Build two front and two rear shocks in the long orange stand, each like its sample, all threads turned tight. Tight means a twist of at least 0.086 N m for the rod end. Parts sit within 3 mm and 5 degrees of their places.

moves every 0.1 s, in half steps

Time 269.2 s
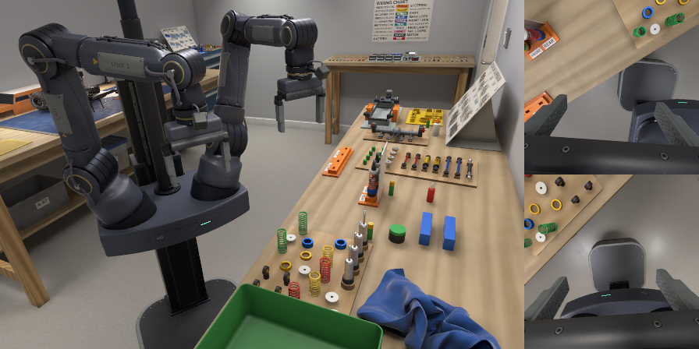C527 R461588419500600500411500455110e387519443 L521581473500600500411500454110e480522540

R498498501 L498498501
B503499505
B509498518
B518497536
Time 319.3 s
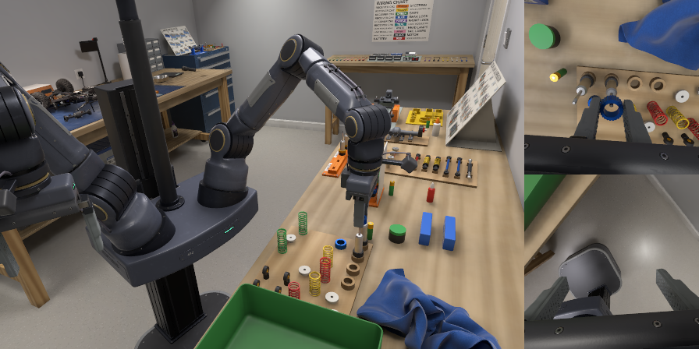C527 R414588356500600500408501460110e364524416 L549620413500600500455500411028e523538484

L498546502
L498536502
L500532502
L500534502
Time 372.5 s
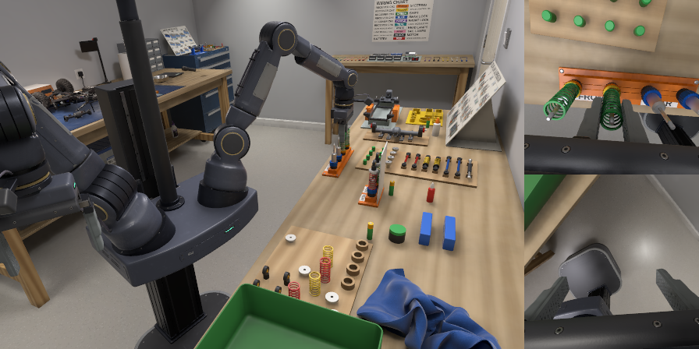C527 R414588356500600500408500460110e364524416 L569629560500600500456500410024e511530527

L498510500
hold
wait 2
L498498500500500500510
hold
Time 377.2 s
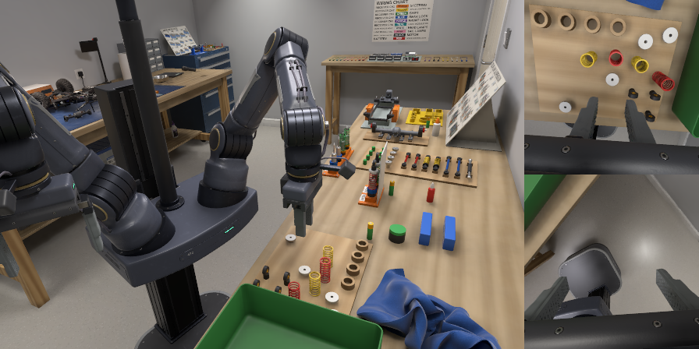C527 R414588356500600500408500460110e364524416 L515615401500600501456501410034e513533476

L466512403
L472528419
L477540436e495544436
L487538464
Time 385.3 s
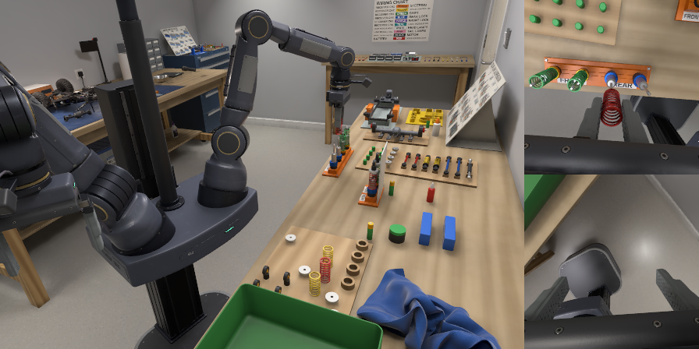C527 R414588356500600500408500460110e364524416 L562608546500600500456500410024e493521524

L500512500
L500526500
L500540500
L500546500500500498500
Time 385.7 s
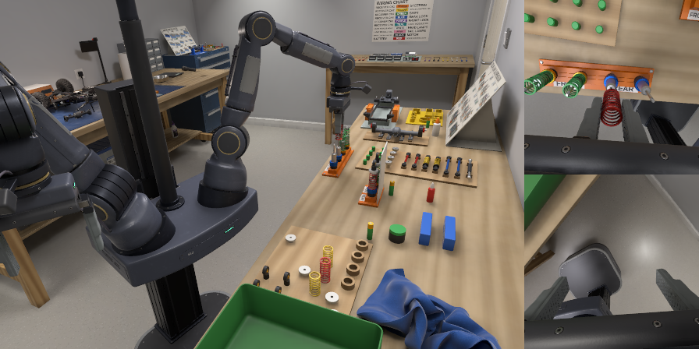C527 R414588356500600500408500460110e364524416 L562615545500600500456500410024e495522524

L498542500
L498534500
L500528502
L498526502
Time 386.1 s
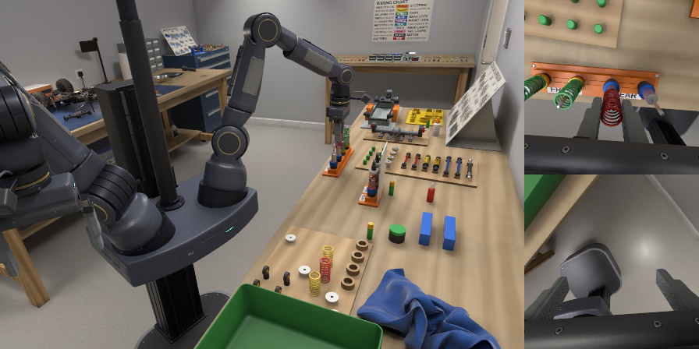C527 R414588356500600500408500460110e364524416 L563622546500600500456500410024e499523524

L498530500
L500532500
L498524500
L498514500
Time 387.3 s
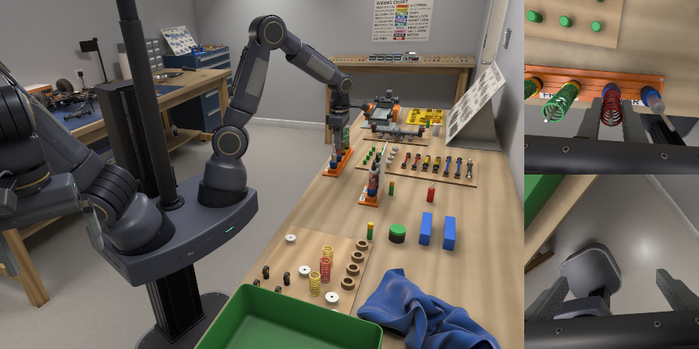C527 R414588356500600500408500460110e364524416 L562629545500600500456500410028e503524524

hold
hold
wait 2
L500482500
L500462500
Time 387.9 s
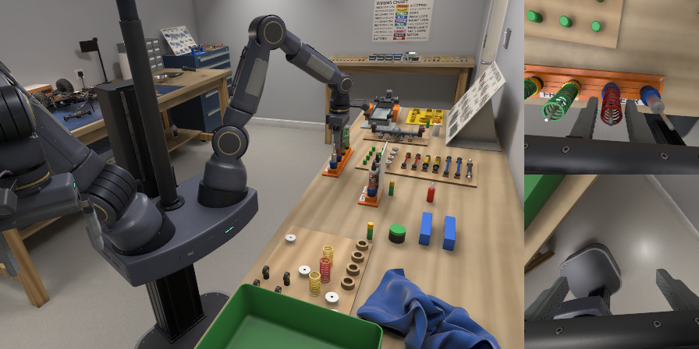C527 R414588356500600500408500460110e364524416 L562627545500600500456500410034e502524524

L498448500
L496448498
L494456484
L491472466500498500500
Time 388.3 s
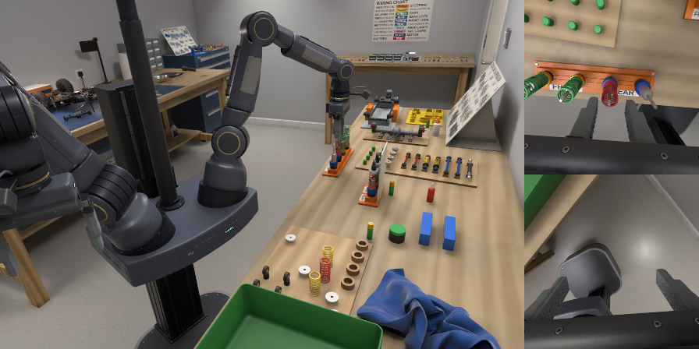C527 R414588356500600500408500460110e364524416 L562617544500600500456500410034e495522524

L483486438500496500500
L478494416500494500500
L476498402500490502500
L476498398500488502500
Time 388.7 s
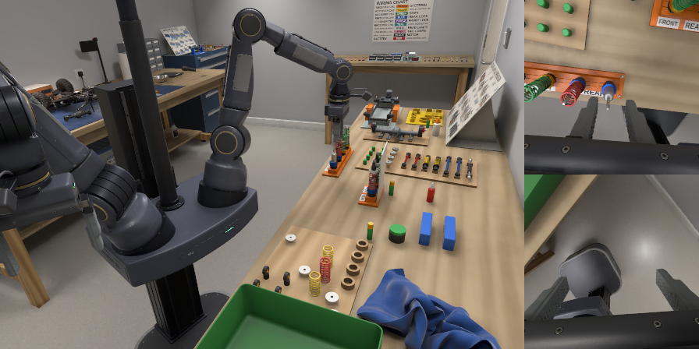C527 R414588356500600500408500460110e364524416 L558615527500600500461500408034e489520525

L474500399500486500500
L472500397498484500500
L474498397498484500500
L474500395500486500500
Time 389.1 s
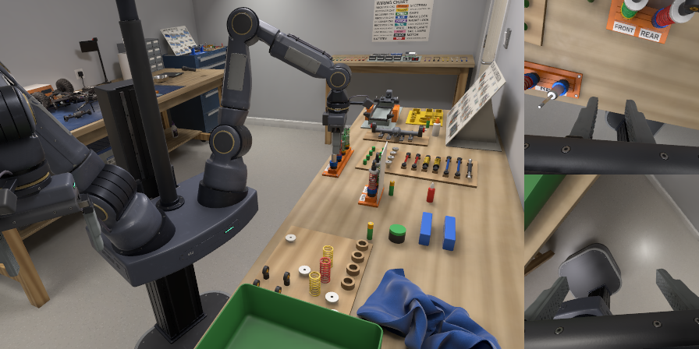C527 R414588356500600500408500460110e364524416 L552615504500600500471500404034e487520526

L474500399500486500500
L474500397498486500500
L476500400498486500500
L474500397498484500500
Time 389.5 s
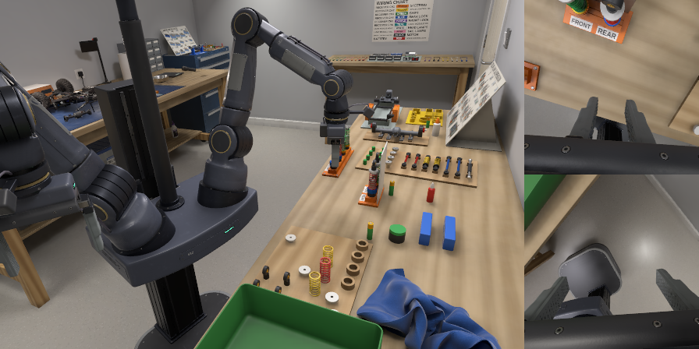C527 R414588356500600500408500460110e364524416 L547615481500600500481501402034e492520523

L474498395498484500500
L474498399500486500500
L474500397500486500500
L474500397498484500500
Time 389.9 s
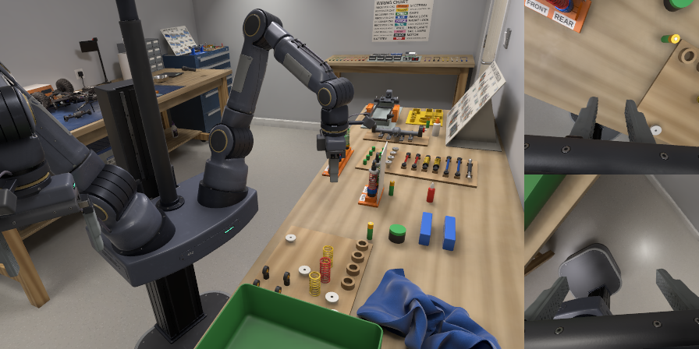C527 R414588356500600500408500460110e364524416 L541615458500600501493501400034e501522515

L474498397498484500500
L474498397498486500500e541516441
L474500399498486500500
L474500399498486500500
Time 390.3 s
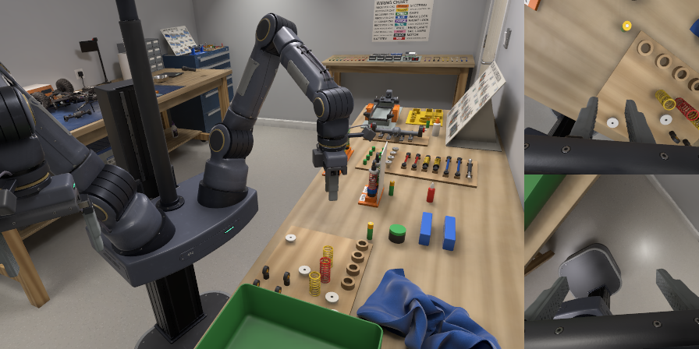C527 R414588356500600500408500460110e364524416 L536615435500600500504500400034e509525502

L474498397500486500500
L476500402500486500500
L474506401498486500500
L474512401498486500500
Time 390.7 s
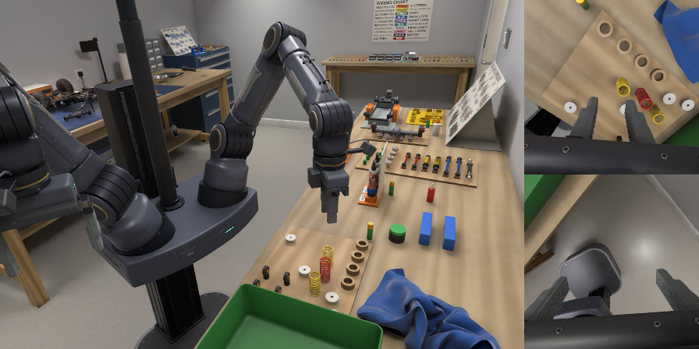C527 R414588356500600500408500460110e364524416 L530616412500600501515501401034e513530484

L478528418498490500500
L485540440498494500500
L493538468
L496530488
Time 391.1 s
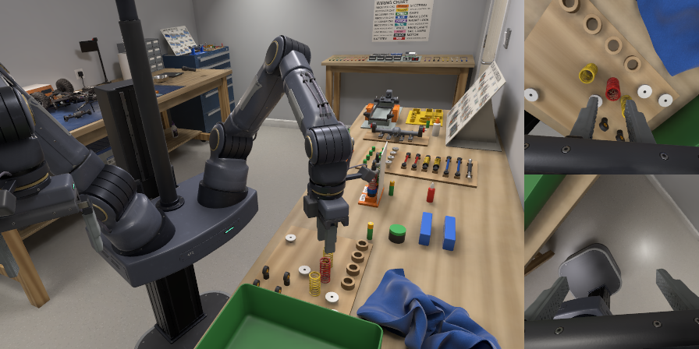C527 R414588356500600500408501460110e364524416 L526623398500600501520501402034e514536470

L498516498
hold
hold
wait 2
L502498504
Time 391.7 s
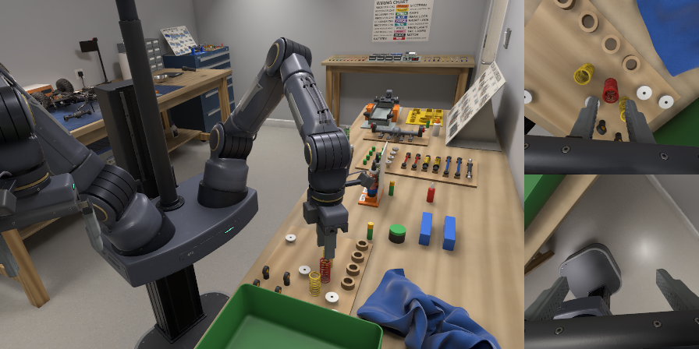C527 R414588356500600500408501460110e364524416 L526625397500600500520500402034e514537469

L502498506
hold
hold
hold
L498512502
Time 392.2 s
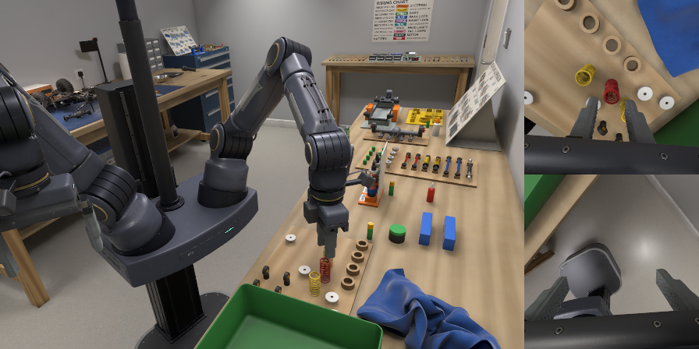C527 R414588356500600500408501460110e364524416 L527625398500600500520500402034e514537469

L498526502
L500542502
L500550502e514520486
L500544504
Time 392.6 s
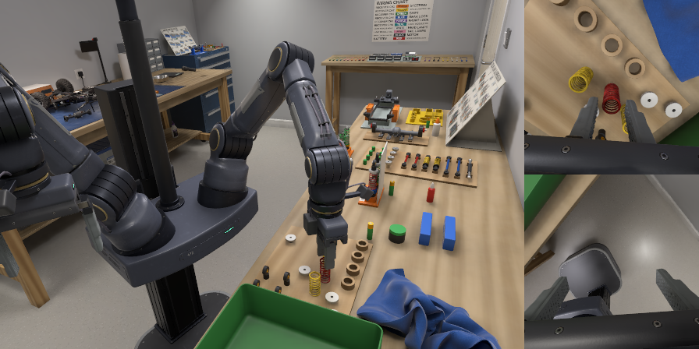C527 R414588356500600500408501460110e364525416 L526634398500600500520500402034e516540467

L500530504
L500516502
L498508502
hold
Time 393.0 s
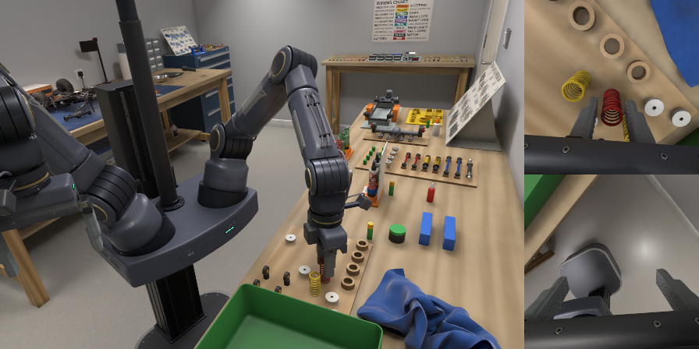C527 R414588356500600500408501460110e364525416 L526639398500600500520500402034e517541465

hold
L500498502500500500494
hold
hold
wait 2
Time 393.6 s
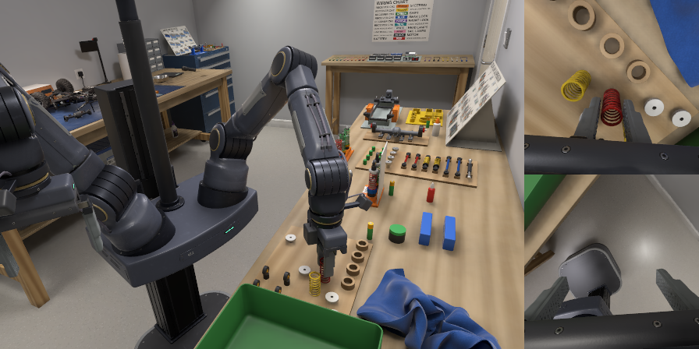C527 R414588356500600500408501460110e364525416 L526639398500600500520500402028e517541465

L500500502500500500494
hold
L500500502500500500494
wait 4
L500482502
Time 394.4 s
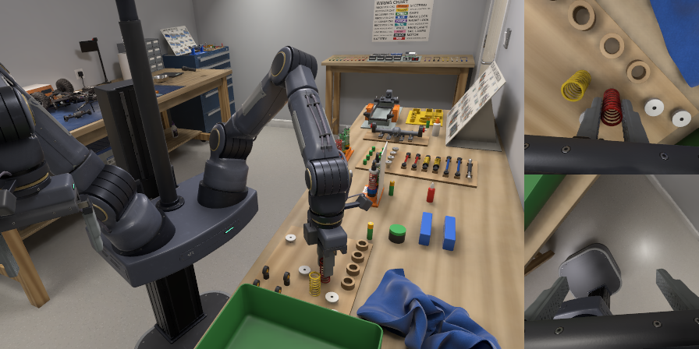C527 R414588356500600500408501460110e364525416 L526639398500600500520500402024e517541465

L500458502
L500430504
L500412508
L504408526500502500500
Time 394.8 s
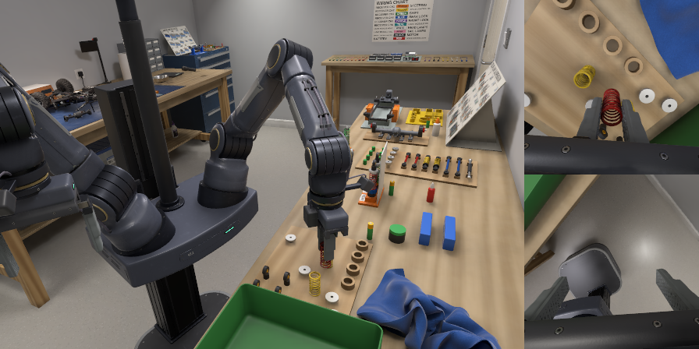C527 R414588356500600500408501460110e364525416 L526626398500600500520500402024e514537470

L509412548500506500500
L515430574500510500500
L520448592500514500500
L522468600500514500500
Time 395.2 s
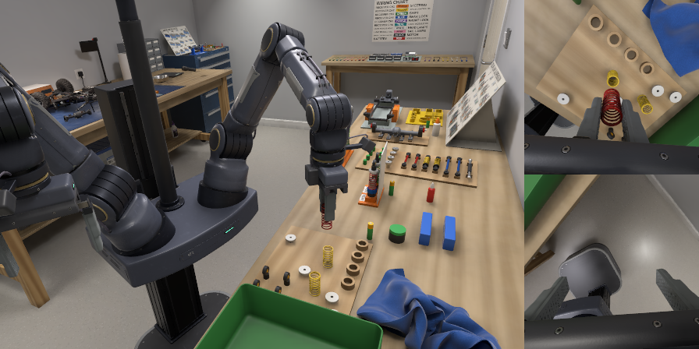C527 R414588356500600500408501460110e364525416 L530610413500600500513500401024e511528486

L522480604502516500500
L520492604502516500500
L522496606500516500500
L524498608500516500500
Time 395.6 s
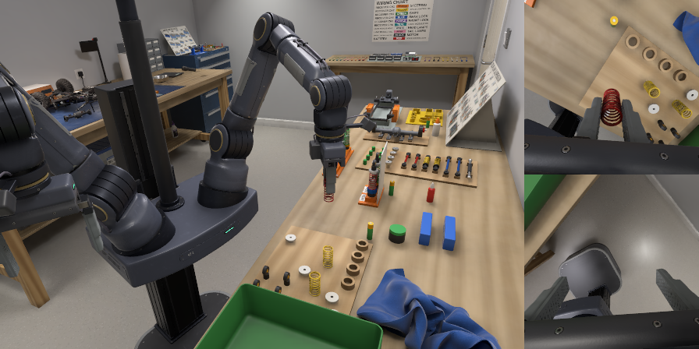C527 R414588356500600501408501460110e364525416 L535607436500600499501499400024e506523505

L522498606502516500500
L522500604502514500500
L522500606500514500500
L522498604500516500500
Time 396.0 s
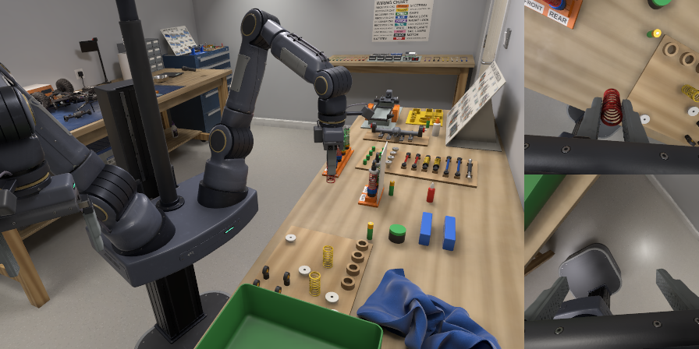C527 R414588356500600500408501460110e364524416 L540608459500600499489499401024e496521519

L522498604502516500500
L522498608502516500500
L520498606500516500500
L522498604500516500500
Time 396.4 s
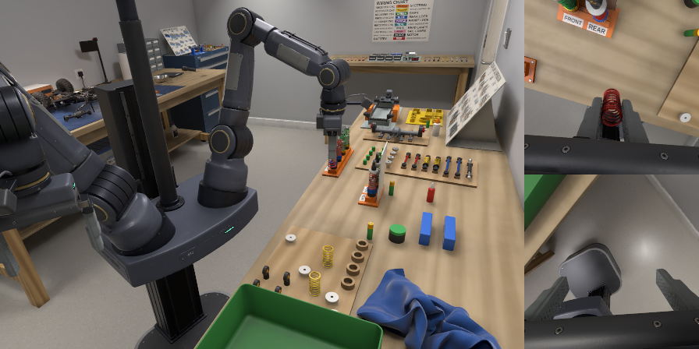C527 R414588356500600500408501460110e364524416 L545607482500600499477499403024e486520527

L524500606502516500500
L522500604502516500500
L522500606502518500500
L522498604500516500500
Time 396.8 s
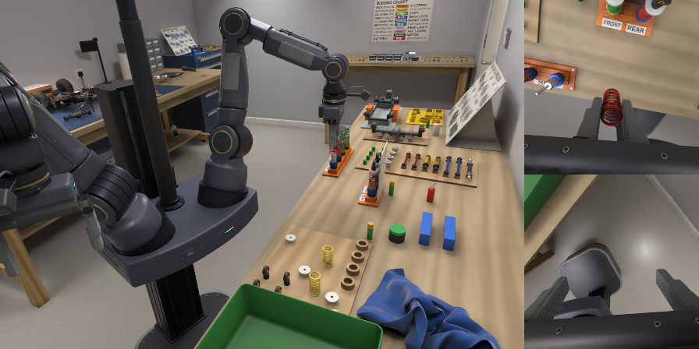C527 R414588356500600500408501460110e364524416 L550607506500600500465500406024e481520528

L522498604500514500500
L520500598502512498500
L518500586502508498500
L513500562502504500500
